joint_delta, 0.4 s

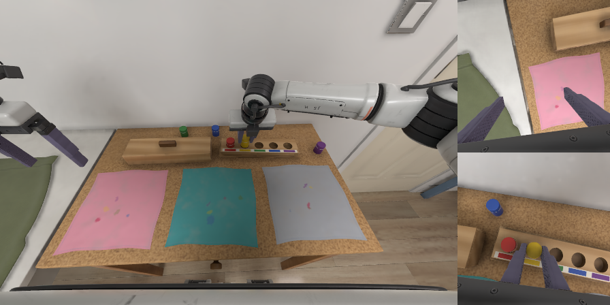R joints 88 21 -97 89 -112 74 -111, 572 -63 865, 37 2 -93, 5 -100 0, 31. L joints -26 109 24 101 106 -83 18, 404 459 954, 0 0 -100, 0 -100 0, 128. Torso joints 330. Base. Head 0 50. Camera 147 0 1295, 64 0 -77, 0 -100 0

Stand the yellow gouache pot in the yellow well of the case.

R490499494497490491503497 E501500
